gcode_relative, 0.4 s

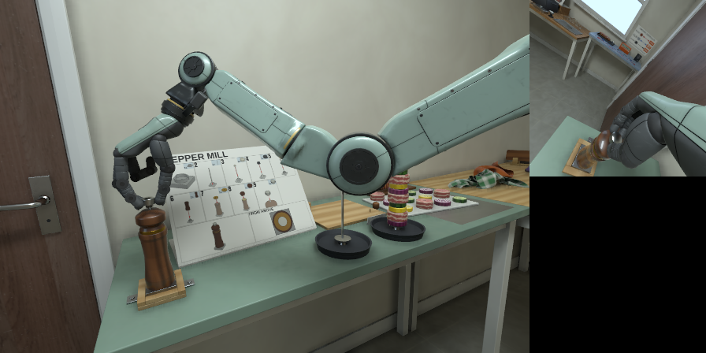R 810 134 203, 1 1 -100, 79 62 1, 17, tips 19 37 149, 31 73 150, 9 73 150, -13 50 72. Base. Camera 404 488 325, 40 -90 -19, -92 -39 -6

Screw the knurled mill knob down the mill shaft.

G91 G1 X-0.2 Y0.0 Z2.8 A-0.4 B0.1 C-0.7 S2.4
